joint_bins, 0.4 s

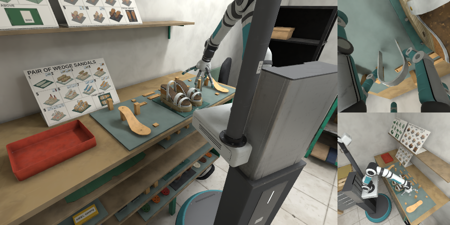R joints 14 21 109 15 38 -46, 605 -90 115, 25 10 -96, 90 35 27, 158, tips 0 -119 127, 42 -13 152, 69 95 129, -69 95 129, -39 -12 152. Torso joints 706. Base. Camera -402 577 543, 79 -35 -51, -39 -92 2

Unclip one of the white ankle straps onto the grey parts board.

128 131 130 130 124 125 255 128 128 128 128 128 128 128 128 128 128 128 128 128 128 128 128 128 128 128
